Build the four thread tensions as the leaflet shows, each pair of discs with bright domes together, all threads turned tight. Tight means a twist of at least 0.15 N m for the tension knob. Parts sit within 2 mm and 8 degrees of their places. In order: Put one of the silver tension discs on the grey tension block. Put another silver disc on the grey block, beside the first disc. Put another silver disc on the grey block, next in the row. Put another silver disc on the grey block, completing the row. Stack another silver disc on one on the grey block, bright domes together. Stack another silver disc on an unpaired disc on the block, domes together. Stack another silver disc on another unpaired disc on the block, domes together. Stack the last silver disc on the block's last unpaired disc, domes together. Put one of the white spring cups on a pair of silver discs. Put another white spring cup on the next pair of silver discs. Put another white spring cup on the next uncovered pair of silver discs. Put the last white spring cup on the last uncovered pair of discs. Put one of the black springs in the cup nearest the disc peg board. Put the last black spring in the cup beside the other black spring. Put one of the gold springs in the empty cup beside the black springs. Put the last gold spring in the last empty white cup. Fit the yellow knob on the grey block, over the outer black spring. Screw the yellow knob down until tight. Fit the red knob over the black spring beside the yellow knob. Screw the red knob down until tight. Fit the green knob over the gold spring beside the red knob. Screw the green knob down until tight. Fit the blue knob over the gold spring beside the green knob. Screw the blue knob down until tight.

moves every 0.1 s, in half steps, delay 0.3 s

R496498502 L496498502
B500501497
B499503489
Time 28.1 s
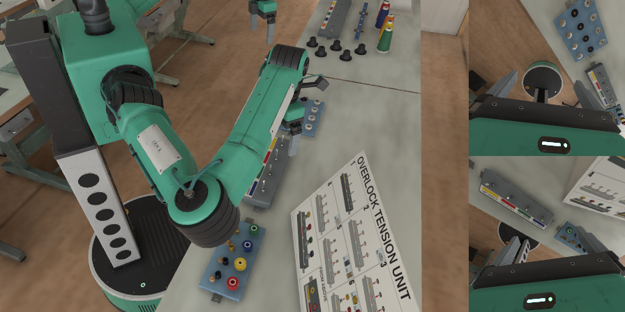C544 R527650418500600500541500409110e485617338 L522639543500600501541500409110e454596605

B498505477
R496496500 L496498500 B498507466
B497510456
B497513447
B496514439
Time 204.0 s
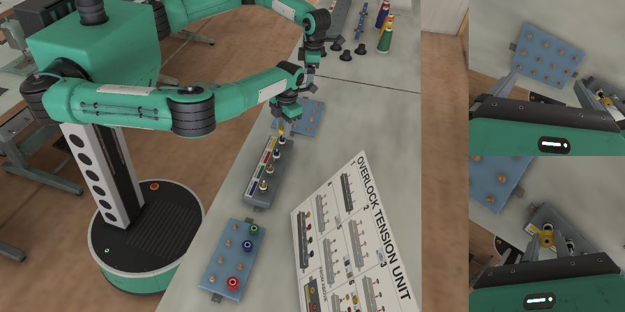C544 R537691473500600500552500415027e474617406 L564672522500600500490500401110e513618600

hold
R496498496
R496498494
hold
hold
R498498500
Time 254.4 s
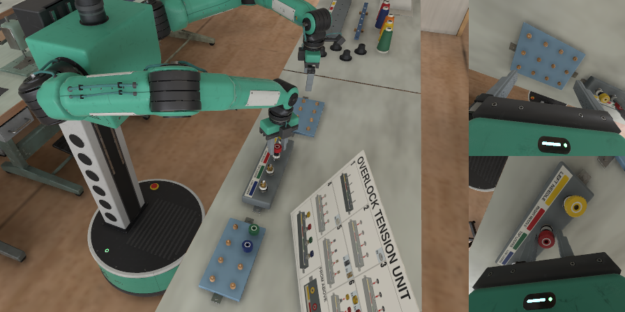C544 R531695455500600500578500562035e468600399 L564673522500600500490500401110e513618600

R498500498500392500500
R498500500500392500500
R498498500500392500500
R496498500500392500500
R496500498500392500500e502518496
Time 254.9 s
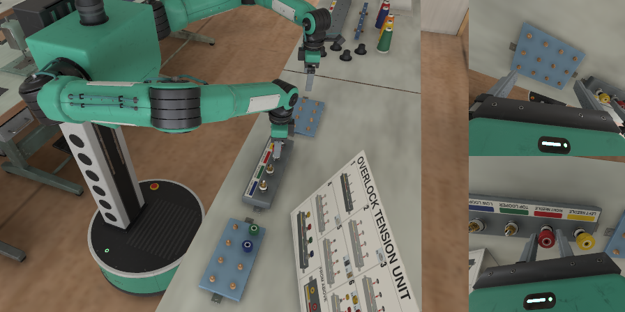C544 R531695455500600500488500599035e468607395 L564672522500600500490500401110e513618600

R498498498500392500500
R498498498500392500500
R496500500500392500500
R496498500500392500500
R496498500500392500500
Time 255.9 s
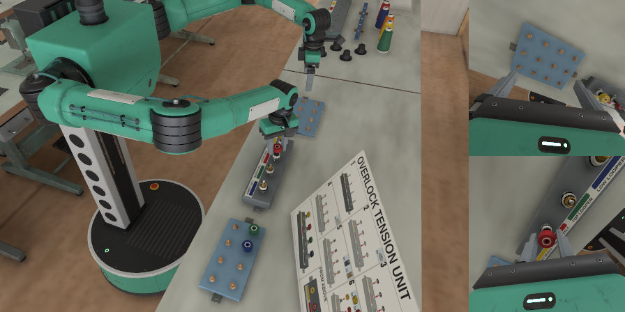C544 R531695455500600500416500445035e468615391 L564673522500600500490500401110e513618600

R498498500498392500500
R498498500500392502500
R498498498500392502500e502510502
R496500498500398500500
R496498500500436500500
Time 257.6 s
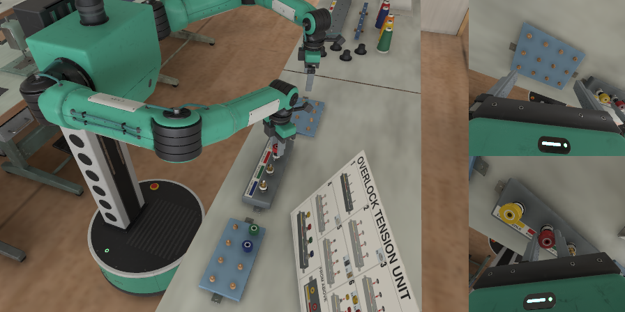C544 R531695455500600500549500413028e468619389 L564673522500600500490500401110e513619600

R496498500500608500500
R496498500500608500500
R496498500500610498500
R498498500500610498500
R498498500500608498500
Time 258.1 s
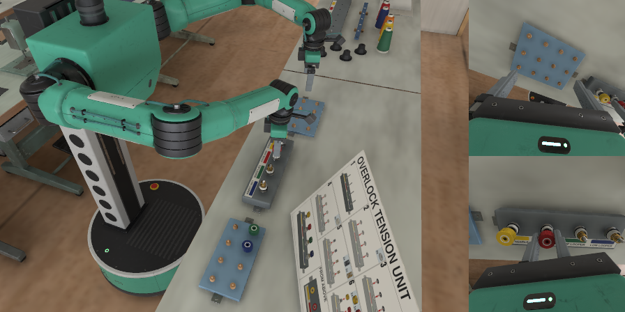C544 R531695455500600500468500405028e468617390 L564673522500600500490500401110e513619600

R498498500500608498500e503490508
R498498500500608498500
R498498500500608498500
R498498500500610498500e501488508
R498498500500610498500
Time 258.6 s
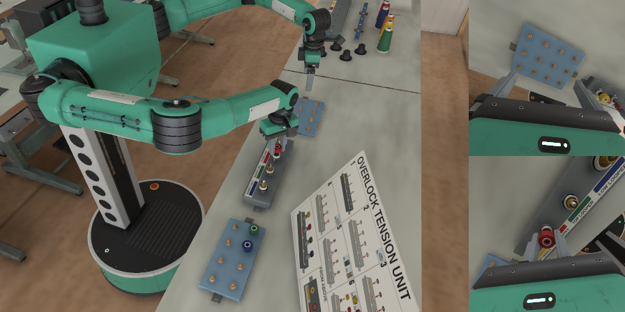C544 R531695455499600500403499477028e468614391 L564672522500600500490500401110e513618600

R498498500500608498500e501482510
R498498500500608498500
R498498500500608498500
R498498500500608498500
R498498500500608498500
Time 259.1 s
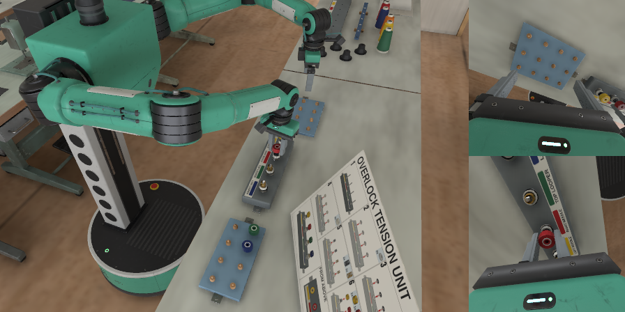C544 R531695455499600500429499571028e468609393 L564672522500600500490500401110e513618600

R498498500498608498500e503480516
R498498500498608498500
R498498502500610498500
R498498502500610500500e503480520
R498498502500608500500
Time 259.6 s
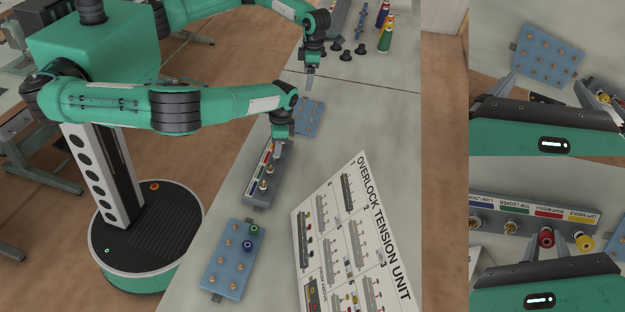C544 R531696455500600500523500597028e468604396 L564672522500600500490500401110e513618600

R498498502500608498500
R498498502500608498500
R498498502502608498500
R498496502502608498500e502476526
R498496502500602498510
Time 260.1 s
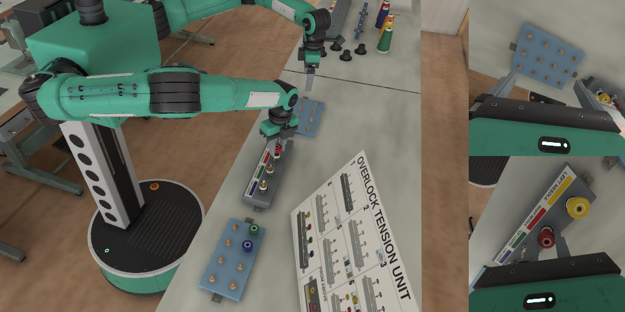C544 R531696455500600500595500531028e468598400 L564672522500600500490500401110e513618600

R498496502500564498507
R498498500500522500500
hold
hold
hold
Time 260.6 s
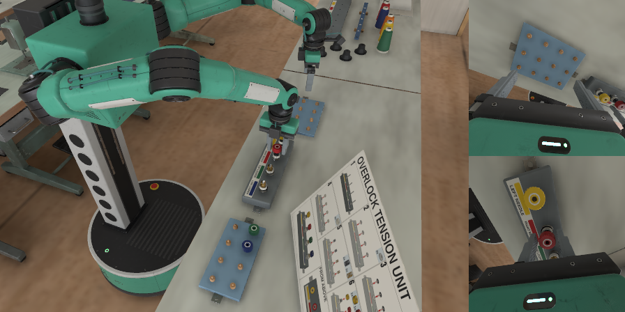C544 R531695456500600500589500454035e468592405 L564673523500600500490500401110e513618600

hold
hold
hold
R496498500500456500500
R496498500500410500500
R498498498500394500500
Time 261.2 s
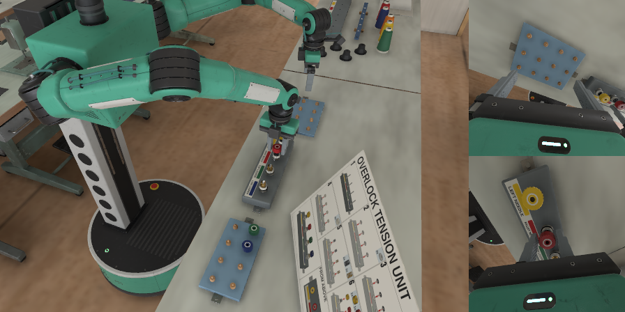C544 R531696455500600500589500455035e468593405 L564672522500600500490500401110e513618600

R498498498500392500500
R498500498500392500500
R496498500500392500500
R496498498500392500500
R498498498500392500500
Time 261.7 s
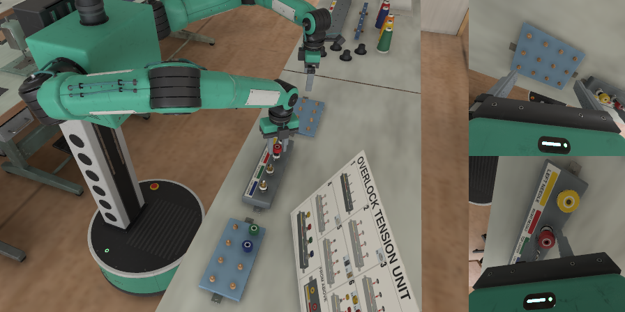C544 R531696455500600500590500545035e468600399 L564672522500600500490500401110e513618600

R498500500500392500500
R498498500500392500500
R496498498500392500500e502520494
R496498498500392500500
R496500500500390500500
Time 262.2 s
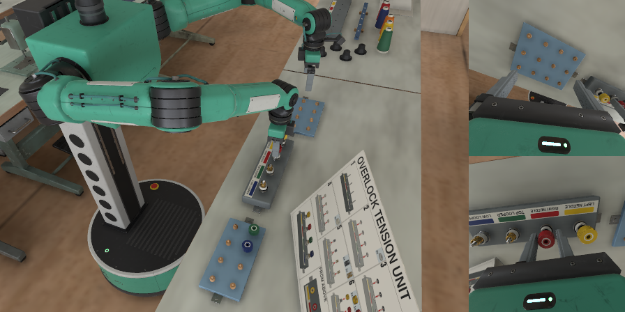C544 R531696455500600500509500600035e468606395 L564672522500600500490500401110e513618600

R498500500500392500500
R498498498500392500500
R496498498500392500500
R496498500500392500500
R496498500500392500500e502512500
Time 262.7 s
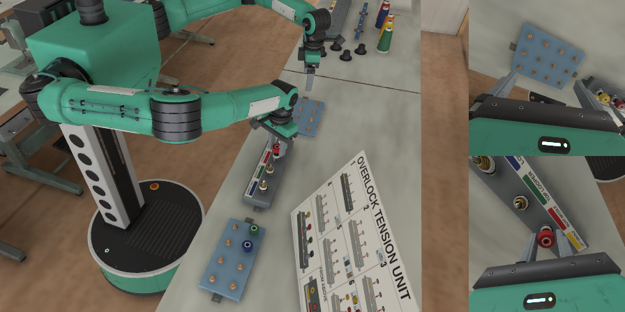C544 R531696455500600500420500560035e468611392 L564672522500600500490500401110e513618600

R498500500500390500500
R498498500500390500500
R498498498500392500500
R496498498500392500500
R496500498498392500500
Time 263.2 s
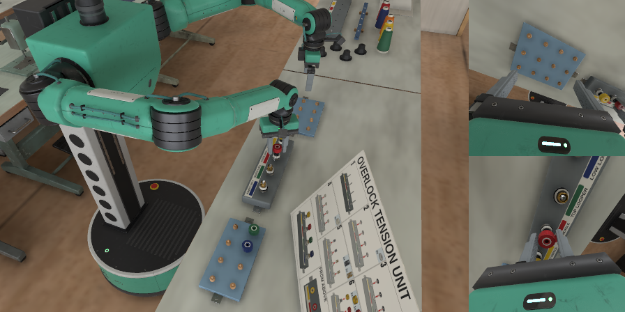C544 R531696455500600500407500464035e468615391 L564672522500600500490500401110e513619600

R498498500498392500500
R498498500500392502500e504512504
R496498498500392502500
R496498498500392500500
R498498498500398500500
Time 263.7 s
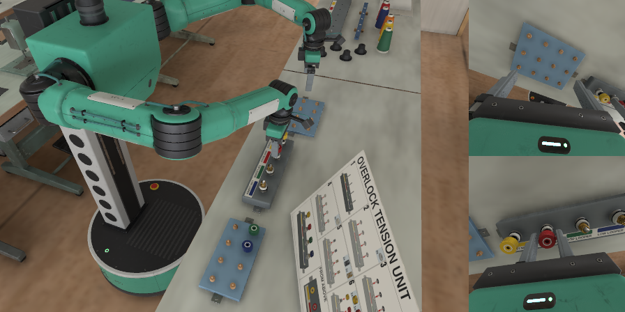C544 R531696455500600500481500402035e468618390 L564672522500600500490500401110e513619600

R498498500500436500500
hold
hold
R496498500500500500495
hold
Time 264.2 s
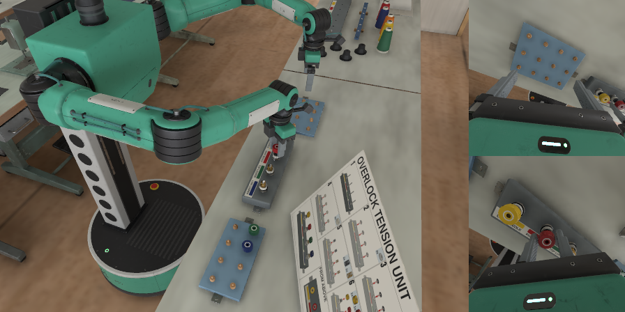C544 R531696455500600500548500412035e468620389 L564673522500600500490500401110e513619600

R498498498500500500495
hold
R498498500500500500495
hold
hold
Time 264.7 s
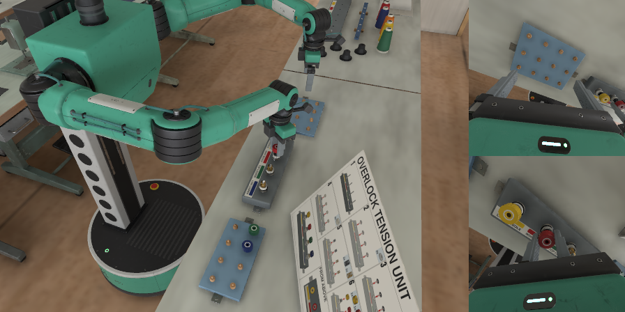C544 R531696455500600500548500413027e468620389 L564672522500600500490500401110e513619600

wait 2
R498498500500546498500
R498498500500590498500e503488508
R498498500500608498500
R498498500500608498500
R498498500500608498500
R498498500500608498500
R498498500500608498500
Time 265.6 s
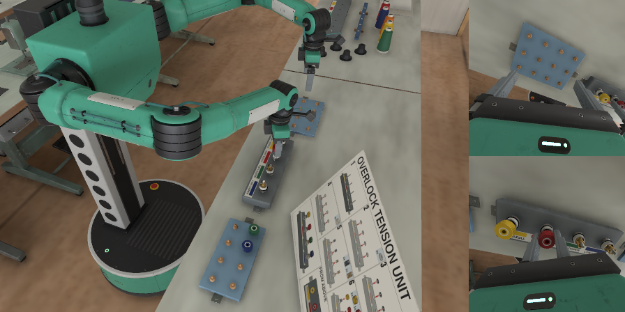C544 R531696455500600500487500401027e468618390 L564673522500600500490500401110e513619600

R498498500500608498500e503488508
R498498500500610498500
R498498500500610498500
R498498500500608498500
R498498500500608498500e501486508
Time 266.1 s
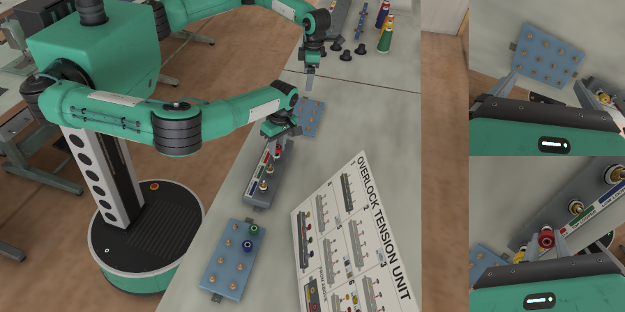C544 R531696455499600500409499458027e468615391 L564672522500600500490500401110e513618600

R498498500500608498500
R498498500500608498500
R496498500498608498500
R496498500498608498500e503484512
R496498500500608498500
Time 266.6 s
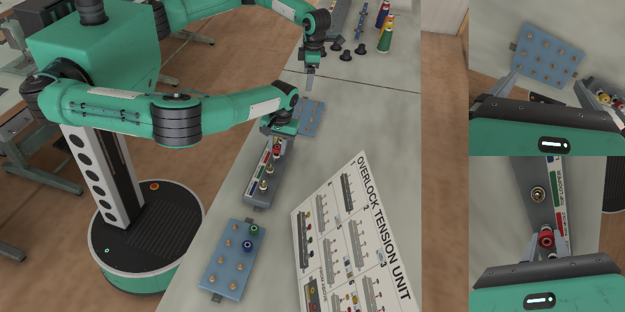C544 R531696455499600501417499555027e468611392 L564673522500600500490500401110e513619600

R496498500500608498500
R496498500500610498500e503478516
R496498500500608498500
R496498502500608500500
R496498502500608500500
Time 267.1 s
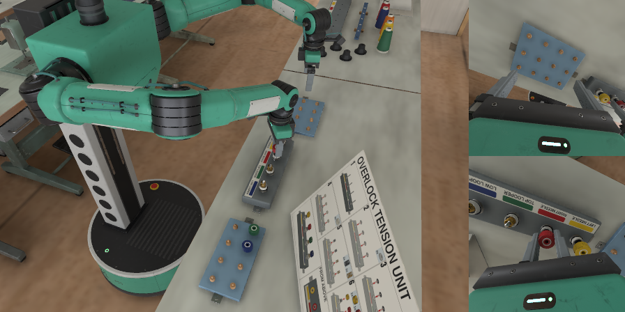C544 R531696455500600500503500600027e468606395 L564673522500600500490500401110e513618600

R496498502500608500500
R498498502500608500500
R498498502500608498500e502478522
R498496502500608498500
R498496502500608498500
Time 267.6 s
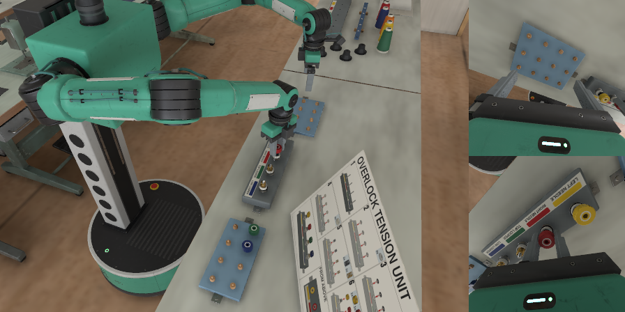C544 R531696455500600500587500550027e468600399 L564672522500600500490500401110e513618600

R498496504500602498510
R498496504500564498508
R498496502500522498500
R498498498
hold
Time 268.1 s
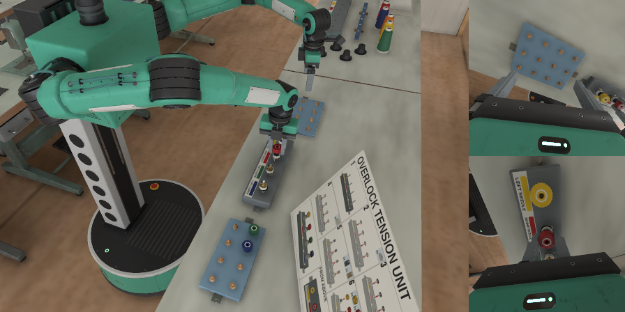C544 R531696455500600500591500458037e468594404 L564673522500600500490500401110e513618600

hold
hold
hold
R496498500500456500500
R496498500500410500500
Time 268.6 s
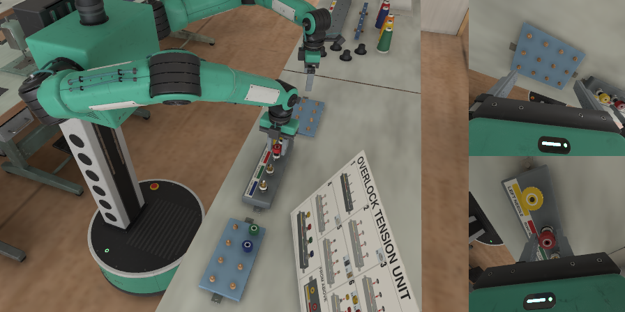C544 R531696455500600500589500455035e468594404 L564672522500600500490500401110e513618600

R496500498500392500500
R498500498500392500500
R498498498500392500500
R498498498498392500500
R496498498498392500500e505526492
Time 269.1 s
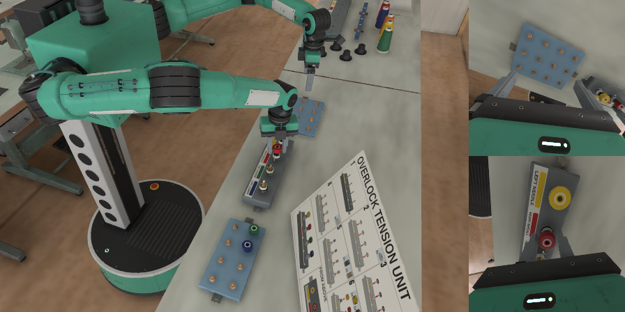C544 R531696455500600500597500526035e468599399 L564672522500600500490500401110e513618600

R496500500500392500500
R498498500500390500500
R496498498500390500500
R498498498500392500500
R496500500500392500500e502518496
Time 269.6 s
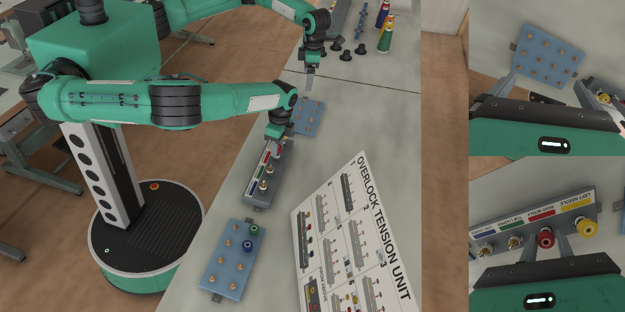C544 R531696455500600500528500596035e468606395 L564672522500600500490500401110e513618600

R496500500500392500500
R498498498500392500500
R498498498498392500500
R496498498498390500500
R498498500500390500500
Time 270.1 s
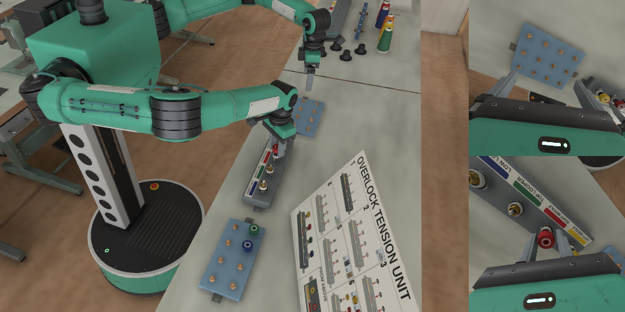C544 R531696455500600500434500575035e468610393 L564672522500600500490500401110e513618600

R496498500500392502500
R496498500500392502500
R498498498500392500500e502512500
R498500498500392500500
R496498500500390500500
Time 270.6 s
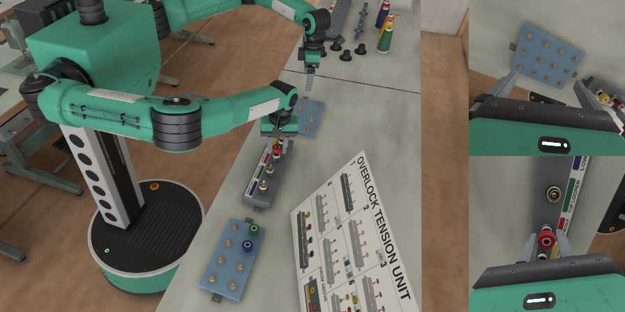C544 R531696455500600500402500482035e468615391 L564672522500600500490500401110e513618600

R496498500500390500500
R498498498500392500500
R498498498498392502500
R498500498498392502500
R498500500500392500500e502508502
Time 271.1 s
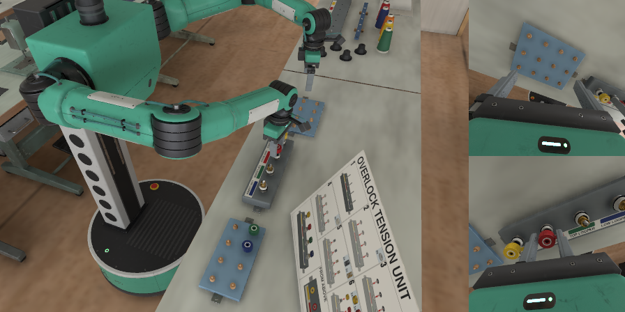C544 R531696455500600500464500407035e468618390 L564672522500600500490500401110e513618600

R496498500500398500500
R496496500500436500500
R496498498500478500500
R498498498
R498498500500500500495
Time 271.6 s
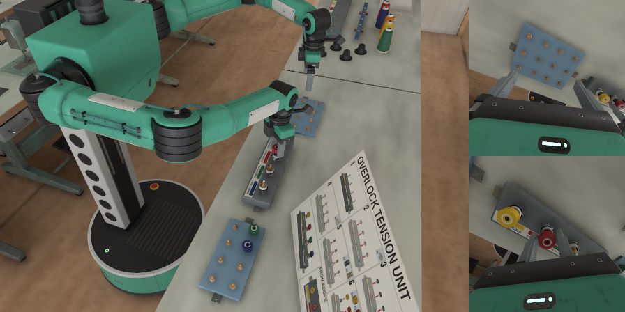C544 R531696455500600500549500413035e468620389 L564672522500600500490500401110e513618600

hold
R498498498500500500495
hold
R496498500
R496498500500500500495
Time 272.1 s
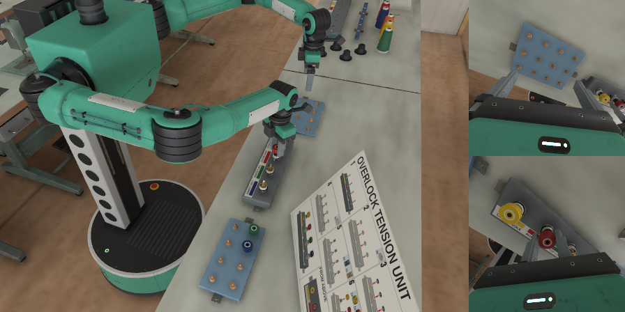C544 R531696455500600500550500413028e468620389 L564673522500600500490500401110e513618600

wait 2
R496498500500546500500
R496498500500590498500
R496498500500608498500
R496498500500610498500e503490508
R496498500500610500500
R496498500500608500500
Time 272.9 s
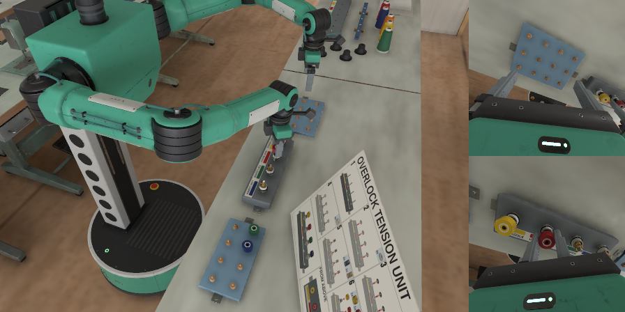C544 R531696455500600500499500400028e468619390 L564673522500600500490500401110e513618600

R496498500500608498500
R496498500500608498500e502488506
R496498500500608498500
R496498500500610498500
R498498500502610498500
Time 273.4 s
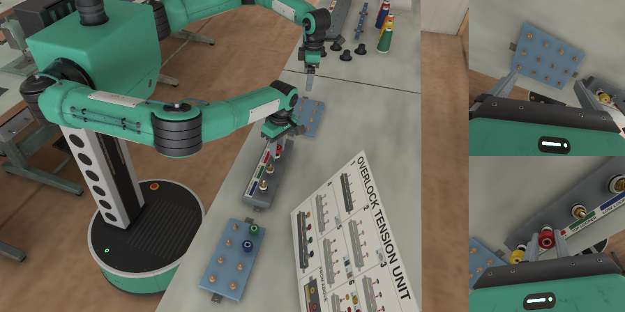C544 R531696455500600500414499448028e468616391 L564672522500600500490500401110e513619600

R498498500502608498500e502490506
R498498500500608498500
R498498500500610498500
R498498500500610498500
R498498500500608498500e503484512
